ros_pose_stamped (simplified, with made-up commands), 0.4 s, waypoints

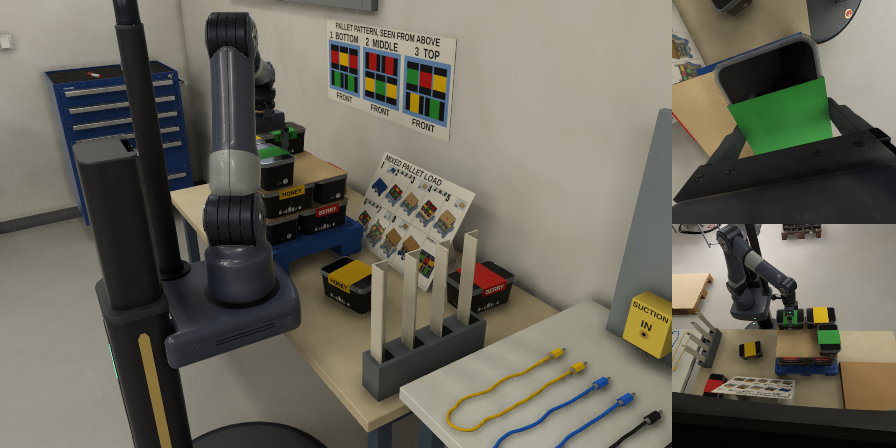R 285 388 341, 0 0 -100, -100 -9 0, 109. Base. Camera -241 -1004 841, 42 79 -44, 88 -48 -2
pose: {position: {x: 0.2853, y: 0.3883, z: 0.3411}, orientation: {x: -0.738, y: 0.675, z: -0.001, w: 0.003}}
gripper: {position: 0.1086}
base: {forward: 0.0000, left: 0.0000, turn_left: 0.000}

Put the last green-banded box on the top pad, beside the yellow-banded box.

pose: {position: {x: 0.2853, y: 0.3883, z: 0.3471}, orientation: {x: -0.734, y: 0.679, z: -0.001, w: -0.001}}
gripper: {position: 0.1100}
base: {forward: 0.0001, left: -0.0002, turn_left: 0.000}
